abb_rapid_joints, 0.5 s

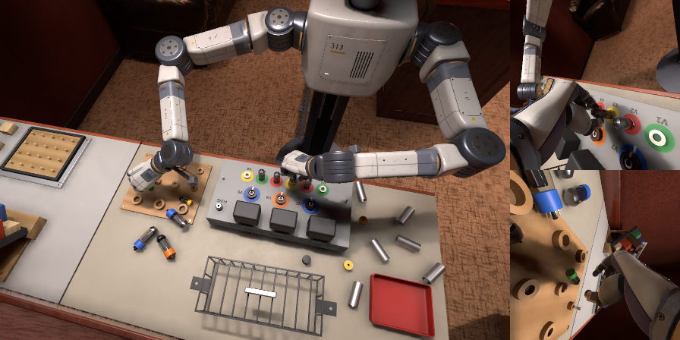R joints 73 70 -89 90 27 -81 43, 540 -603 61, -29 -65 -70, 91 -41 0, 19, tips 15 23 125, 15 71 126, 6 44 74, -10 40 66, -21 39 60. L joints 84 15 -85 90 113 -65 -66, 455 -103 120, 12 -14 -98, 64 77 -3, 8, tips 15 -30 124, 16 -61 125, 6 -45 62, -10 -42 56, -22 -42 51. Torso joints 663. Base. Camera 837 -103 854, -45 -14 -88, -23 97 -4
T_ROB_R: MoveAbsJ [73.0,69.5,-89.0,90.0,26.8,-80.6,42.6], vmax, fine, tool0;
T_ROB_R: g_MoveTo 19.1;
T_ROB_R: Set_thumb [14.8,23.2,124.8];
T_ROB_R: Set_index [14.9,71.0,125.7];
T_ROB_R: Set_middle [6.3,43.6,74.0];
T_ROB_R: Set_ring [-9.9,40.3,66.0];
T_ROB_R: Set_little [-21.2,38.9,59.7];
T_ROB_L: MoveAbsJ [83.5,15.5,-85.3,89.6,112.7,-64.6,-65.6], vmax, fine, tool0;
T_ROB_L: g_MoveTo 7.7;
T_ROB_L: Set_thumb [14.8,-30.4,124.0];
T_ROB_L: Set_index [16.1,-61.3,125.3];
T_ROB_L: Set_middle [6.3,-45.0,62.3];
T_ROB_L: Set_ring [-9.9,-42.0,55.9];
T_ROB_L: Set_little [-21.9,-42.2,50.8];
Set_torso [663.0];
Set_base [0.0,0.0,0.0];

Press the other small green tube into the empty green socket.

T_ROB_R: MoveAbsJ [73.0,69.5,-89.0,90.1,26.8,-80.7,42.6], vmax, fine, tool0;
T_ROB_R: g_MoveTo 19.2;
T_ROB_R: Set_thumb [14.7,22.7,124.5];
T_ROB_R: Set_index [14.7,71.3,125.7];
T_ROB_R: Set_middle [6.2,43.5,73.4];
T_ROB_R: Set_ring [-9.9,40.4,65.5];
T_ROB_R: Set_little [-21.3,38.6,60.0];
T_ROB_L: MoveAbsJ [82.7,15.2,-85.4,89.1,112.8,-64.7,-65.9], vmax, fine, tool0;
T_ROB_L: g_MoveTo 0.0;
T_ROB_L: Set_thumb [17.8,-41.4,121.1];
T_ROB_L: Set_index [16.6,-52.0,122.5];
T_ROB_L: Set_middle [6.3,-45.0,62.2];
T_ROB_L: Set_ring [-10.0,-42.2,55.9];
T_ROB_L: Set_little [-21.4,-41.7,50.9];
Set_base [-0.2,0.0,0.0];
